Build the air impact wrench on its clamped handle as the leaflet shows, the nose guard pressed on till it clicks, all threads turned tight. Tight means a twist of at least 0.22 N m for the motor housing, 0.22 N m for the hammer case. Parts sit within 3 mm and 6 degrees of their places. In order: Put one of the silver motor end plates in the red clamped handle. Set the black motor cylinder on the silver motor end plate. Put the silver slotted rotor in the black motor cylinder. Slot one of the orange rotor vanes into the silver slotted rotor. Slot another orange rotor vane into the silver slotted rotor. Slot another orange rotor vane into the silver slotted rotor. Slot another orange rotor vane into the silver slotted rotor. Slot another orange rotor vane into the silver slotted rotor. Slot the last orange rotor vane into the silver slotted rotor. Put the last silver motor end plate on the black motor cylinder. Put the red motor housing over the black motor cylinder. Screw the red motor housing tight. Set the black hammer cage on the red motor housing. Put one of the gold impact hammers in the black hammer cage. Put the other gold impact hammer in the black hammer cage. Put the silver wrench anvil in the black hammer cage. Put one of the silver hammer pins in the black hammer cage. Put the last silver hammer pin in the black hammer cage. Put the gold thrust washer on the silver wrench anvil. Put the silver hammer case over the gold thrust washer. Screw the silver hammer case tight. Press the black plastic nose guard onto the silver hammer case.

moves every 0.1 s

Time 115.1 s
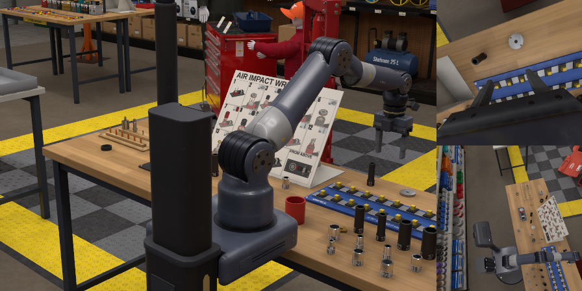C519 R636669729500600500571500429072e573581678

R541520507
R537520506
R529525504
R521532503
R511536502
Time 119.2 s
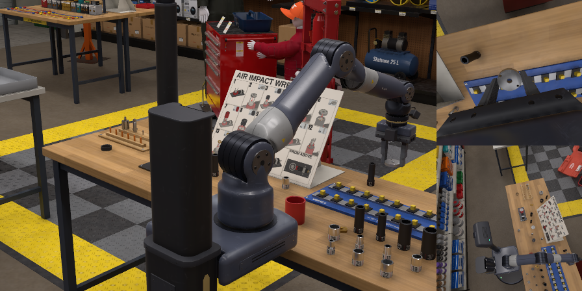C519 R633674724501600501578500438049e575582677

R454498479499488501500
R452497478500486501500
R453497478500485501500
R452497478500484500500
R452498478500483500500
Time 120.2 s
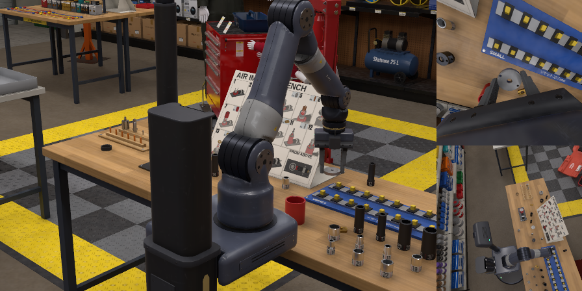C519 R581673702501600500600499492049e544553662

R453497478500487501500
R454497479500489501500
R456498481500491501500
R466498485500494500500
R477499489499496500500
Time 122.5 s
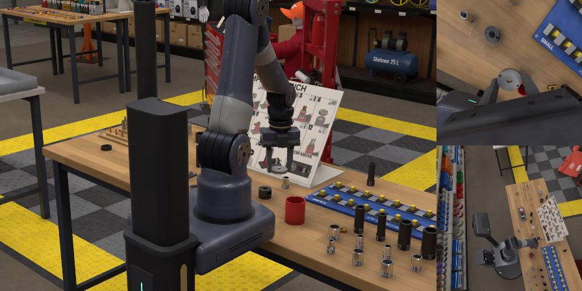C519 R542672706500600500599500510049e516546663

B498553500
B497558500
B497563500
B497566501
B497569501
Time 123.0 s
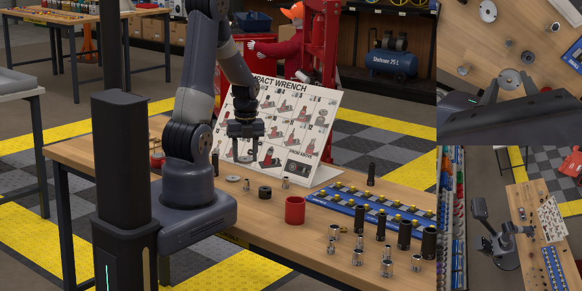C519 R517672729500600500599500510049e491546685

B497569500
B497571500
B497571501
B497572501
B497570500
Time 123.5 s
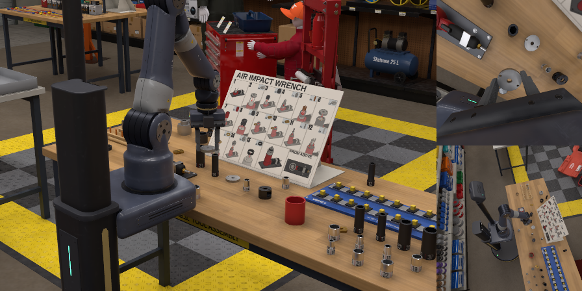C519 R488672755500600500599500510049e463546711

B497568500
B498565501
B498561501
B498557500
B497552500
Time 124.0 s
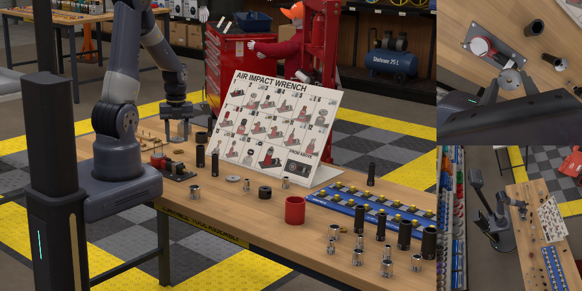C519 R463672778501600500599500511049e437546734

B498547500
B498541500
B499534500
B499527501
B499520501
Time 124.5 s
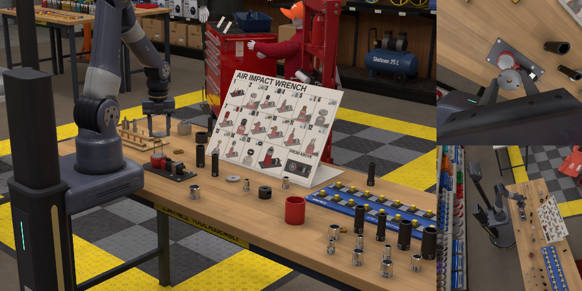C519 R449672790501600499599499511049e421546748

B499513500
hold
hold
hold
hold
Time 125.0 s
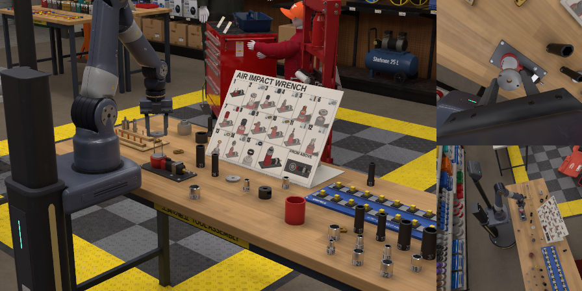C519 R447672792500600500599500511049e419546750

hold
hold
R501506503500501500500
R502511506
R502508504501501501500
hold
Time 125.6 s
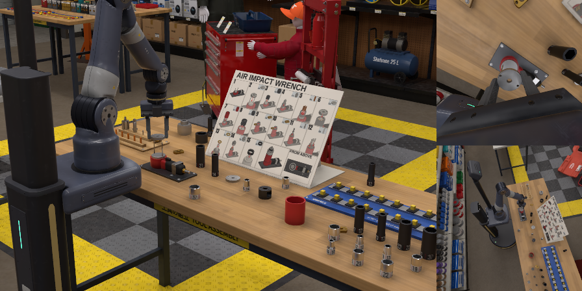C519 R448675793500600499600500510049e421547754

hold
hold
hold
R500502500
R500504500499499499500
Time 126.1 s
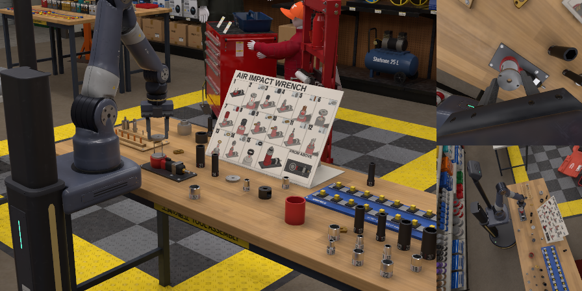C519 R448676793500600500600500509049e421547754

R500505499
R500505499500500500500
R500505499
R500505500
R500505500
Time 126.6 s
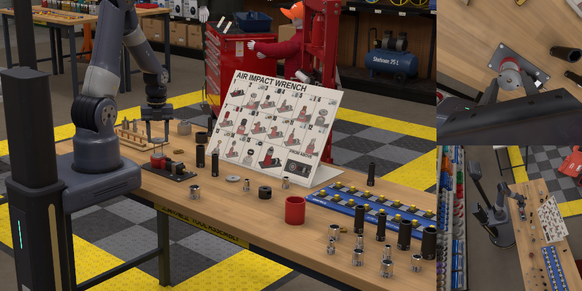C519 R448679793500600500600500510049e423549757

R500504499
R500504499
R500505499
R500505499
R500505499
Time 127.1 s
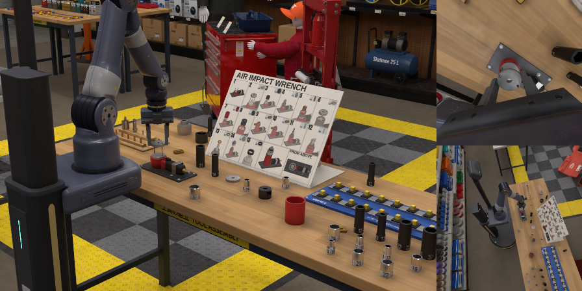C519 R448681793500600500600500510049e425550759

R500505499
R500505499
R500505499
R500505499
R500504499
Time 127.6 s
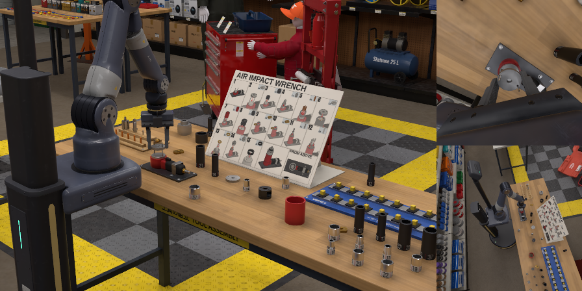C519 R448685793500600500600500510049e426551762

R500504499
R500505499
R500506499
R500505499
R500504499
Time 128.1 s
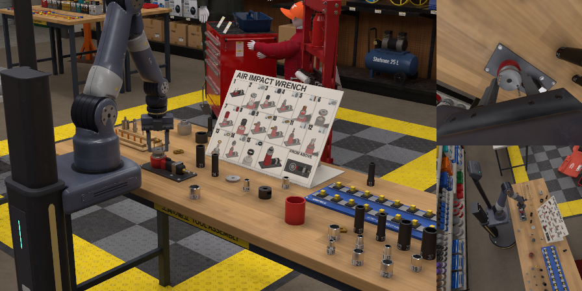C519 R448688793500600500600500510049e428552764

R500505499
R500505499
R500505499
R500504499
R500502499
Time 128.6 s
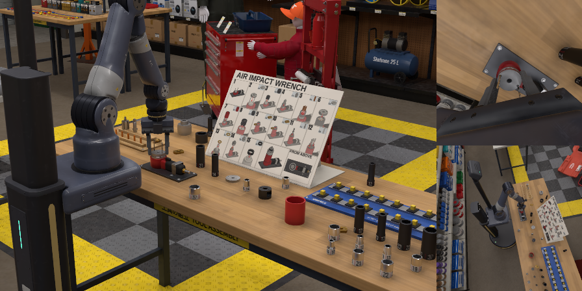C519 R448690793500600500600500510049e430554767

hold
R500500499
R500500499500500500513
hold
hold
hold
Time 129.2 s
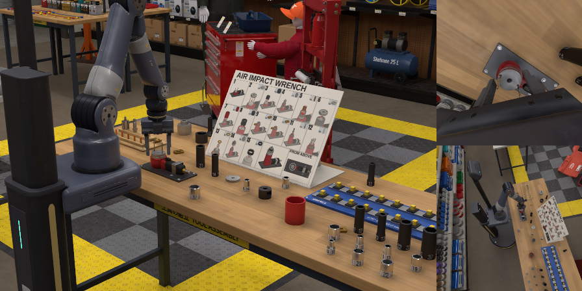C519 R448690793500600500600500510062e430554767

hold
hold
R500489500
R500476500
R500467499
R501463501
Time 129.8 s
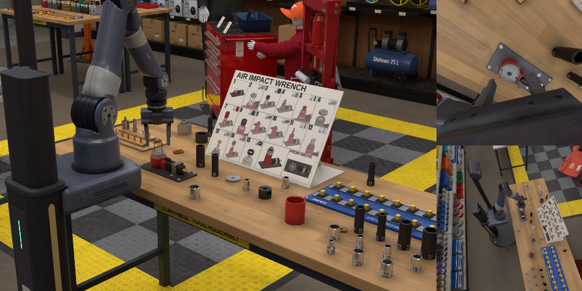C519 R448680793500600500600500510062e425550760

R504468507
R508477515
R513489525
R516497533500500500510
R520502541
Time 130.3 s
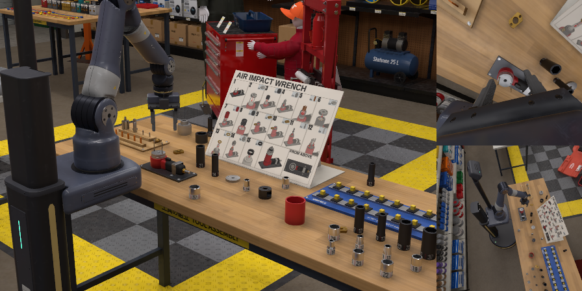C519 R454671806500600500600500510069e423549758

R523503547
R524504548
R524503548
R524503548
R524503548
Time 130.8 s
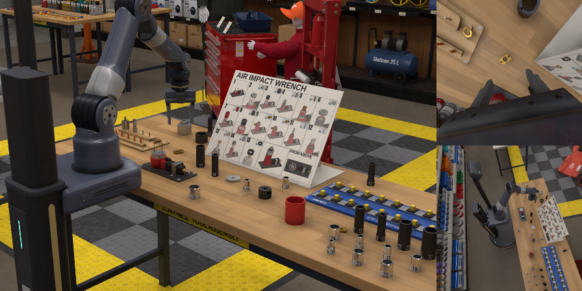C519 R467673833500600499600500510072e433560776

R524503548
R524503548
R523502547
R523503546
R521506541
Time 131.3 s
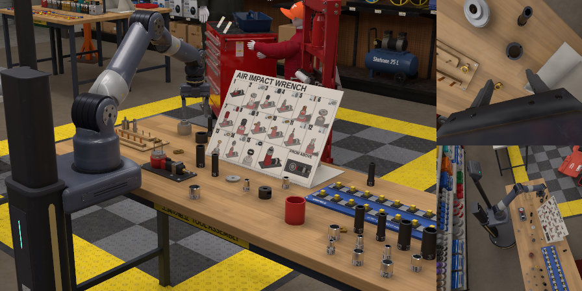C519 R481675859500600499600500510072e442577792

R517511534
R512521524
R507529514
R504530507
R501524502
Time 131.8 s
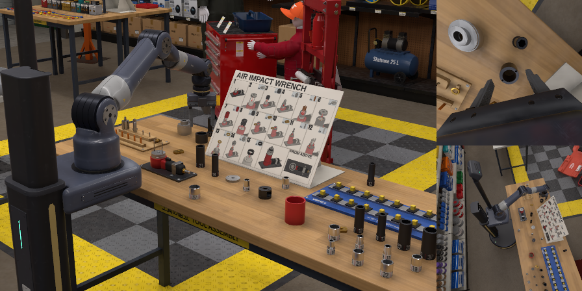C519 R486687869500600499600500510072e447595802

R500512499
R500503498
hold
hold
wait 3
R499498498
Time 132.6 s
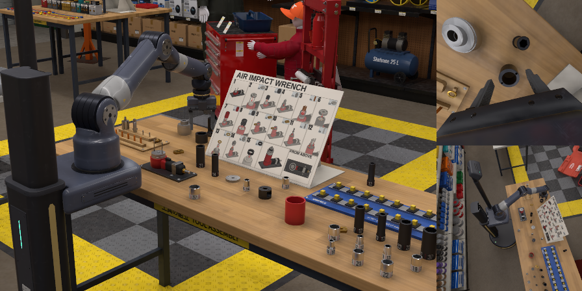C519 R486690868500600500600500510072e447596802

hold
hold
hold
R500507496
R499516494
R499520495
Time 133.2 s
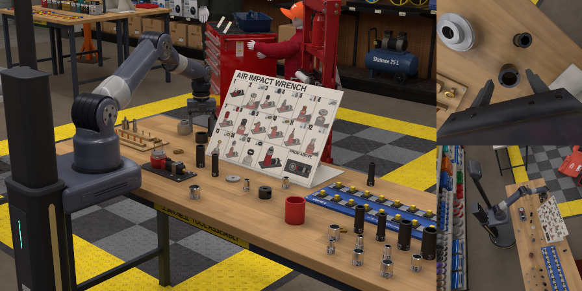C519 R485694867500600500600500510072e447596803

R499518497
R500512498
hold
hold
R500498499501500500460
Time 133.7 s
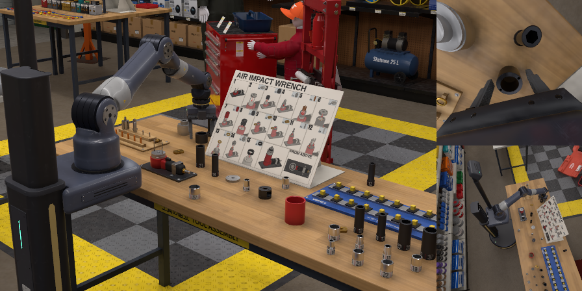C519 R485699867500600500600500510072e448599803

R500499499500500500460
R500499499500500500460
R499499499500500500460
R500498499500500500460
R500499499500500500490
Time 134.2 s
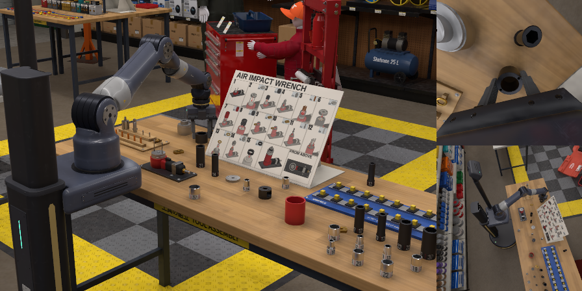C519 R485699867500600500600500510050e448599803

R500499499500500500490
R500499499500500500490
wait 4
R500488499
R500476499
R500462499
R499454498
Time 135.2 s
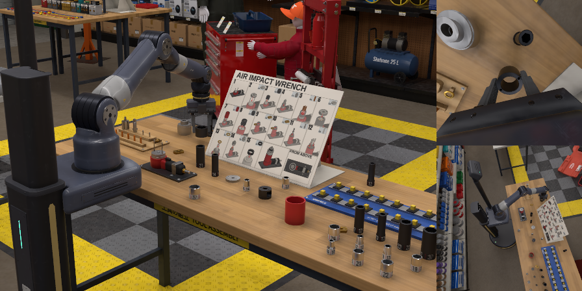C519 R485693867500600500600500510050e447594802

R499451496
R497457492500499500500
R492466483500495500500
R487475473500490500500
R483484464500482500500
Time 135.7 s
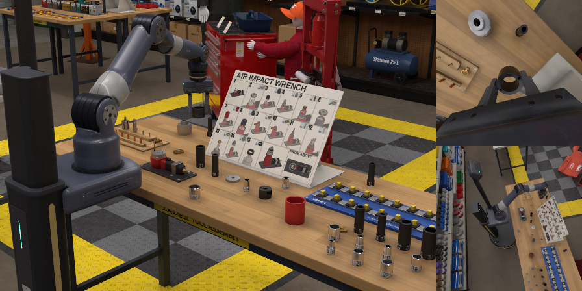C519 R481670860501600500598499518050e442578793

R481491459500475501500
R478495454500467501500
R477496453500461500500
R477495452499457500500
R477495452499455500500
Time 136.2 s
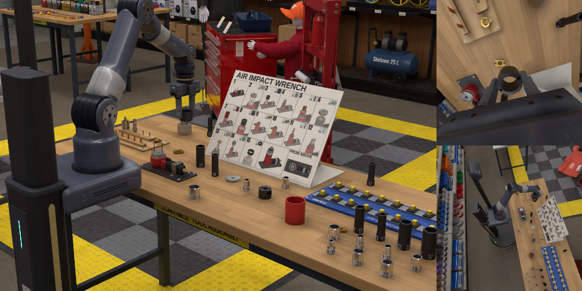C519 R469668836500600500568499574050e434561777

R477496452500454500500
R477495452500453500500
R477495452499455500500
R477496452499459500500
R478496454499465500500
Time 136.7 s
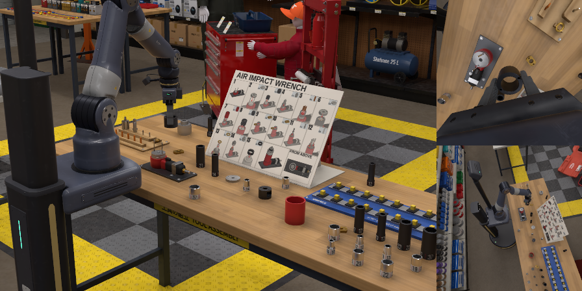C519 R456667811501600500490500600050e424549759

R479496458500471500500
R482500464500479501500
R487504472499487501500
R493510484499494500500
R496515491500498500500
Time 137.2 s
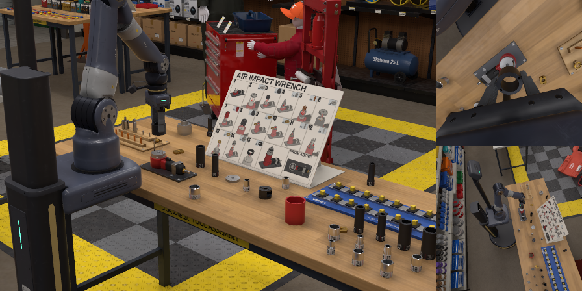C519 R448668794500600500458500591050e418546749

R499510497
R500502499
hold
hold
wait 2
R500500500
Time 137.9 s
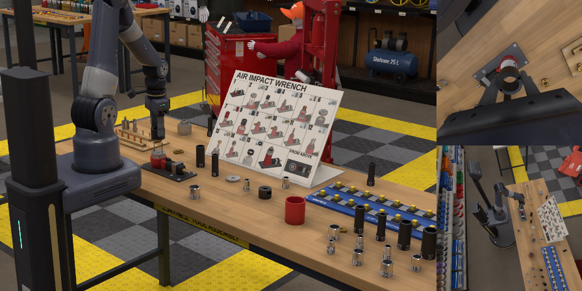C519 R447671793500600500457500590050e419546751

hold
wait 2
R501500499
R501502499500499500500
R500504499
R500505499
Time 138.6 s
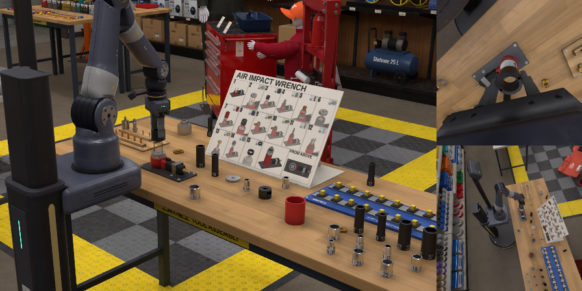C519 R448673793500600500456500590050e420547752

R500504499
R500504499
R500505500
R501505501
R501504500
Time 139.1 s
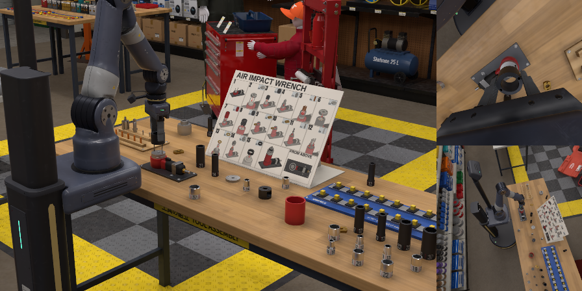C519 R447676793500600500456500590050e421547754

R501504500
R501504500
R501504501
R501504501
R501504500
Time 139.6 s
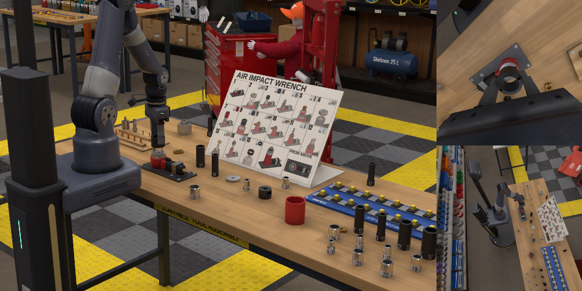C519 R447678793500600500457500590050e423548757

R501505500
R501505501
R501504501
R501504500
R501504500
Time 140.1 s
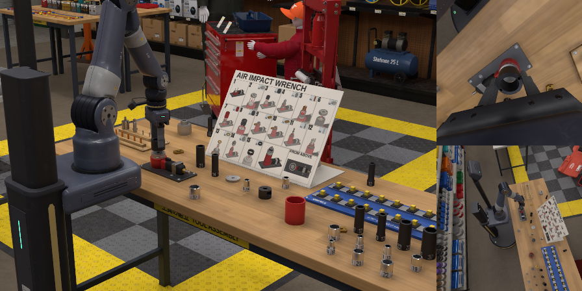C519 R447681793500600500457500590050e425550759

R501504501
R501505501
R501505500
R501503500
hold
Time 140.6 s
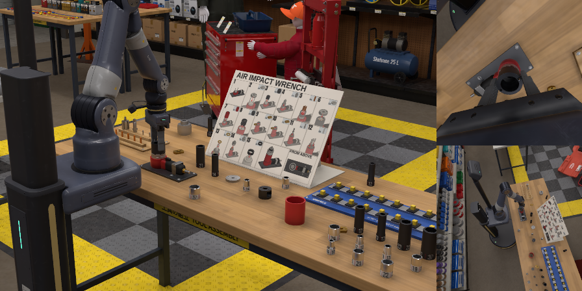C519 R447684793500600500456500590050e426551762

hold
hold
R501500501500500500513
hold
R500500499
hold
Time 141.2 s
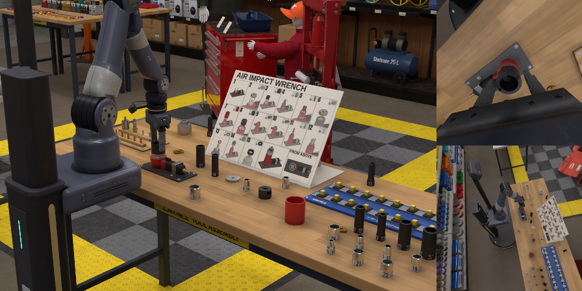C519 R448685793500600500457500590063e426551762

hold
hold
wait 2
R500488500
R500477500
R499472502
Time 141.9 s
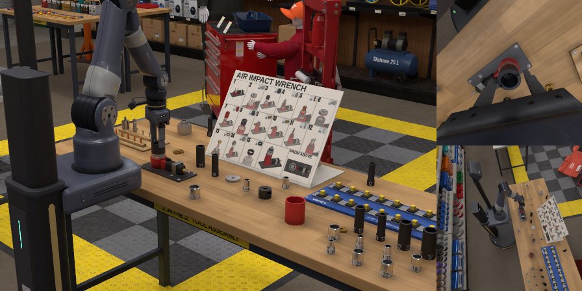C519 R447680793500600500456500590063e423549757

R497473507
R493480516500503500500
R489490526500505500463
R486498537500509500500
R482502544500512500500
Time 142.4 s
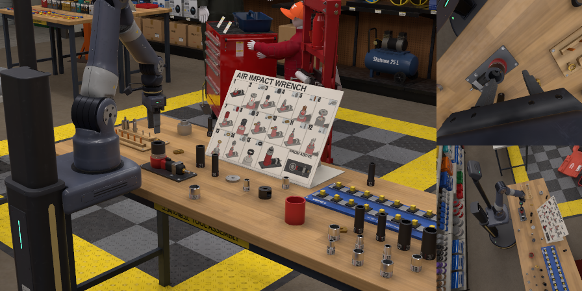C519 R444671802500600500462500592058e419548757

R480503547500515501500
R480502549500517501500
R480502550501520500500
R480502549501521500500
R479502549501522500500
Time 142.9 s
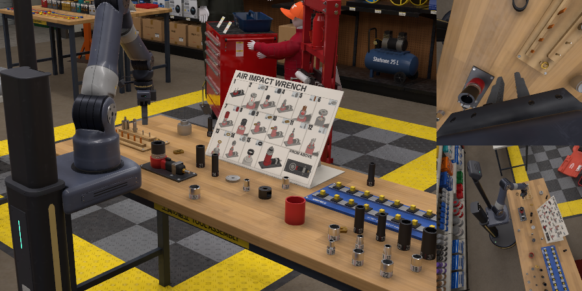C519 R433672829500600500493500600026e417555774

R479502550501523500500
R480502549501523500500
R480502549500523500500
R480502549500522501500
R479502549501522501500
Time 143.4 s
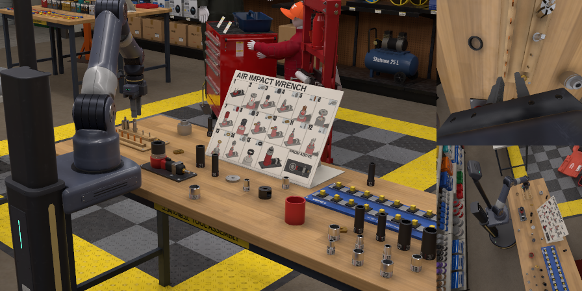C519 R421674860500600499539501592026e413567792

R480502549501520500500
R480502549501518500500
R481502547501516500500
R481502544501513500500
R484504537501510500500
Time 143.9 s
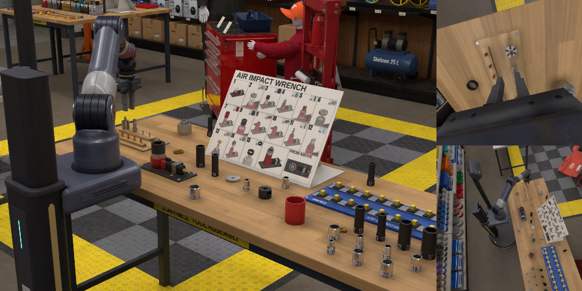C519 R411675886500600499566501575026e408586808

R488507528501506500500
R493512517501503500500
R496516508
R499511502
R500503500
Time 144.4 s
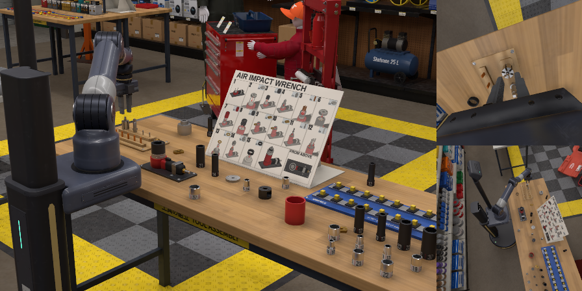C519 R407682895500600500571500571026e406598815

hold
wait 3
R500498498
hold
hold
hold
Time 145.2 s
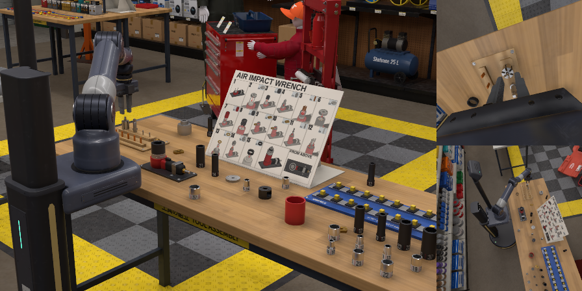C519 R407681895500600500571500571026e406598815

R499507496
R498514495
R498517496
R499516498
R500509499
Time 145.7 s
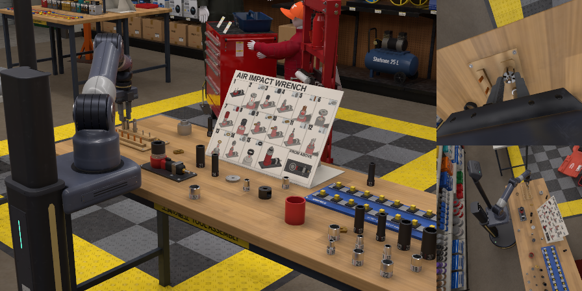C519 R406689894500600500571500571026e406600815

hold
hold
R500499498500499500474
hold
hold
hold
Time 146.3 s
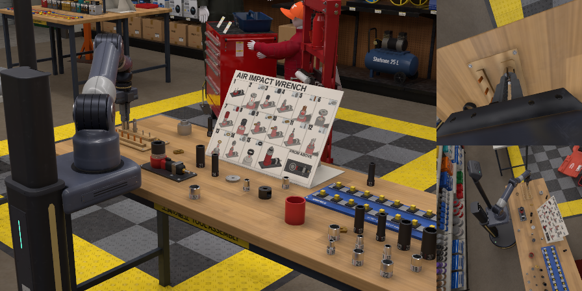C519 R406689894500600500570500571009e406600816

hold
hold
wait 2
R500488499
R500476499
R500462499
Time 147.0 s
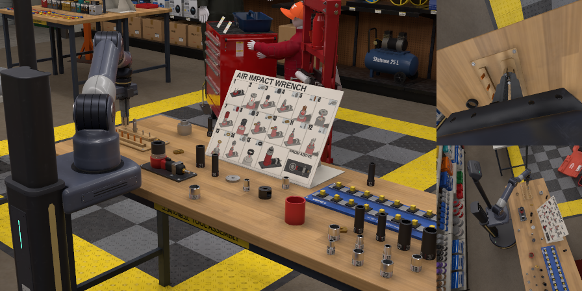C519 R406685894500600500570500571009e406598815

R501454498
R503453493
R506461486
R510472475
R514482465
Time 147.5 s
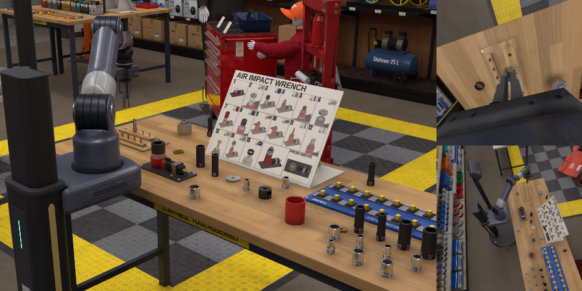C519 R410663887500600500570500571009e407584807

R517490458
R520494453
R521496450
R521496449
R521496449
